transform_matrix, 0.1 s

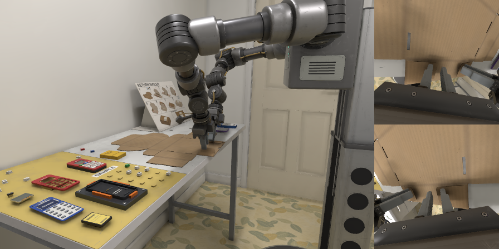R 422 -36 30, 2 45 -89, -3 -89 -45, 20. L 425 68 30, -1 -44 -90, -3 -90 44, 20. Base. Camera 185 1013 308, 31 -93 -20, -95 -32 0
right matrix: 1.000 -0.025 0.016 0.422 -0.030 -0.893 0.449 -0.036 0.003 -0.449 -0.894 0.030; gripper: 0.020
left matrix: 1.000 -0.028 -0.014 0.425 -0.031 -0.897 -0.441 0.068 0.000 0.441 -0.897 0.030; gripper: 0.020
base: 0.000 0.000 0.000

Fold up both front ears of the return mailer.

right matrix: 1.000 -0.026 0.012 0.422 -0.029 -0.901 0.432 -0.039 0.000 -0.432 -0.902 0.034; gripper: 0.027
left matrix: 1.000 -0.028 -0.011 0.425 -0.030 -0.900 -0.435 0.070 0.003 0.435 -0.900 0.034; gripper: 0.026
